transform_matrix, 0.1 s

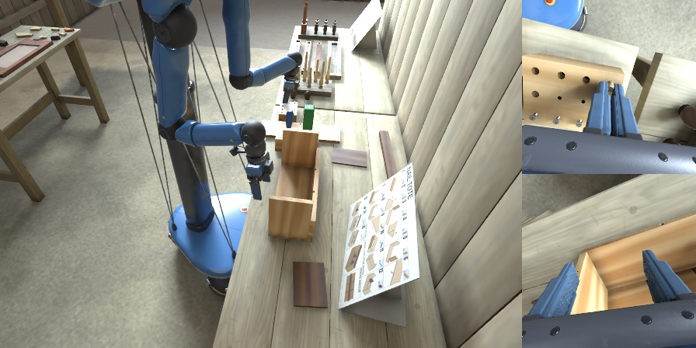R 329 -242 160, 12 -1 -99, 0 100 -1, 80. L 204 475 60, -14 -4 -99, -22 98 0, 6. Base. Camera 597 -993 993, -24 68 -69, 94 34 -1
right matrix: -0.993 -0.001 0.122 0.329 -0.002 1.000 -0.014 -0.242 -0.122 -0.014 -0.992 0.160; gripper: 0.080
left matrix: -0.965 -0.222 -0.139 0.204 -0.219 0.975 -0.035 0.475 0.143 -0.003 -0.990 0.060; gripper: 0.006
base: 0.000 0.000 0.000

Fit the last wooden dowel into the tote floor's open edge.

right gripper: 0.040
left matrix: -0.965 -0.222 -0.139 0.204 -0.219 0.975 -0.035 0.475 0.143 -0.003 -0.990 0.077; gripper: 0.000
